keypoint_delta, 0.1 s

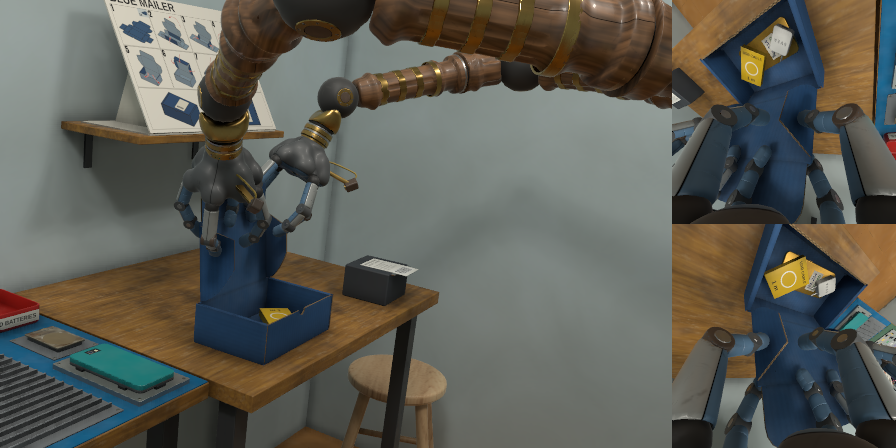R -100 310 1371, -39 88 -25, -64 -46 -61, 61, tips 0 -41 180, 40 0 179, 0 39 179, -40 0 179. L -169 311 1241, -2 88 47, -14 46 -88, 61, tips 0 39 179, 40 0 179, -1 -41 179, -40 0 179. Base. Camera 1309, 2 21 98, 99 -11 0

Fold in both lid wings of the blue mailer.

R503493515504499492514505492t500502499i501500500m500500500r500500500 L490493489508499501514505493t500497498i500500500m500500500r500500500 B500500500
